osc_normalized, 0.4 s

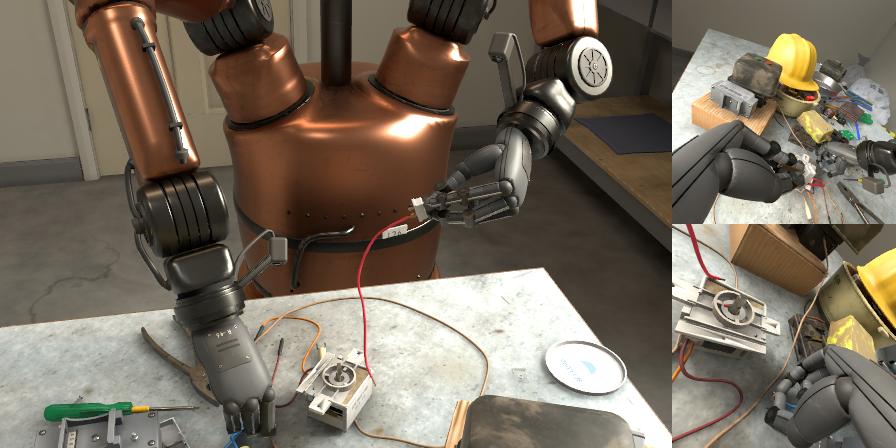R 610 -192 7, -8 5 -100, 96 26 -7, 0, tips 14 33 90, 16 44 92, 5 38 53, -8 35 47. L 520 4 181, -5 -91 -40, -97 -6 24, 0, tips 13 -33 104, 20 -42 106, 6 -42 105, -8 -36 48. Camera 1094 -199 519, -85 15 -51, 18 98 0

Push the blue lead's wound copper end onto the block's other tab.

[0.001, -0.004, 0.120, 0.000, 0.000, 0.000, 1.00, 0.000, 0.000, 0.000, 0.000, 0.000, 0.000, 0.000, -0.001, -0.006, 0.000, 0.006, -0.005, 0.000, 0.000, 0.000, 0.000, 0.000, 0.000, 1.00, 0.000, 0.000, 0.000, 0.000, 0.000, 0.000, 0.000, 0.000, 0.000, 0.000, 0.000, 0.000]
